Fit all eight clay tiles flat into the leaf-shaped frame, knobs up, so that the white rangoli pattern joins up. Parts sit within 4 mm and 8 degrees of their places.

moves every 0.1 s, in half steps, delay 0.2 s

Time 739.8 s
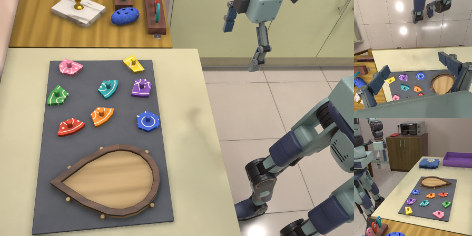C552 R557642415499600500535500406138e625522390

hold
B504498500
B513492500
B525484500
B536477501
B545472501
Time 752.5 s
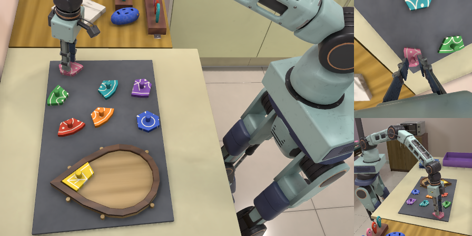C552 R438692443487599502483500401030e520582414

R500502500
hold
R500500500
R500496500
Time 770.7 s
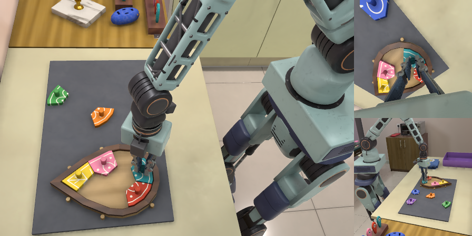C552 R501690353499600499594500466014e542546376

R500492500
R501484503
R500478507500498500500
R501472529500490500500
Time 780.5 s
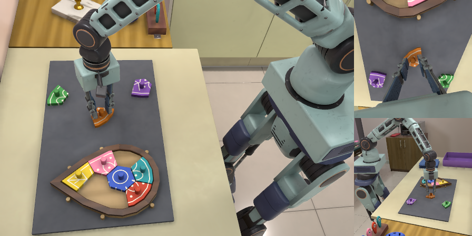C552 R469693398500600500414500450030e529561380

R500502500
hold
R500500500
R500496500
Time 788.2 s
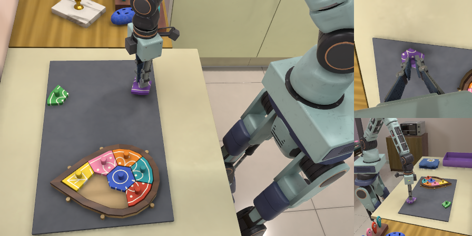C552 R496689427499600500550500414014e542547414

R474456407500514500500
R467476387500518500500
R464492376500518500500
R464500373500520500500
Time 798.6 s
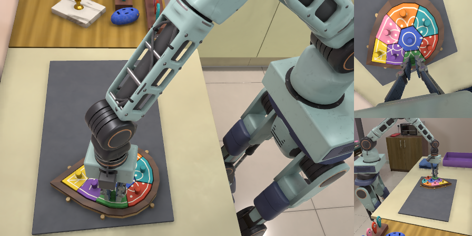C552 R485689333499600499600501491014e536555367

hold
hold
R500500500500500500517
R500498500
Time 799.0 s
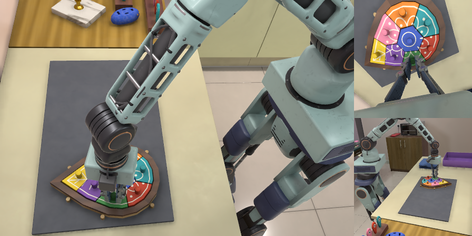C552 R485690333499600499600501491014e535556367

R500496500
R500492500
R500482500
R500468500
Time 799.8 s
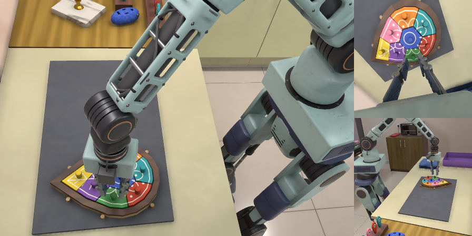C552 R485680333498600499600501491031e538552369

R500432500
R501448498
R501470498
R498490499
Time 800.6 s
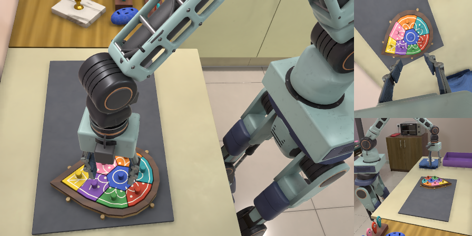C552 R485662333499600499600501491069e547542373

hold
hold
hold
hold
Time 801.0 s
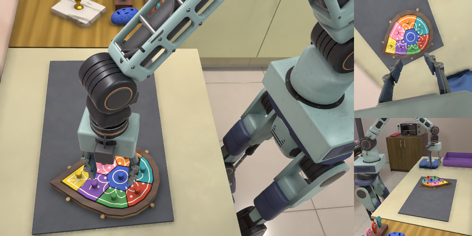C552 R485662333499600499600501491069e547542373

hold
hold
hold
hold
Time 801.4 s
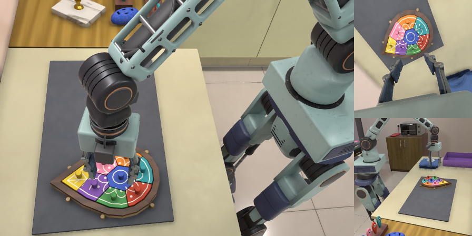C552 R485662333499600499600501491069e547542373

done
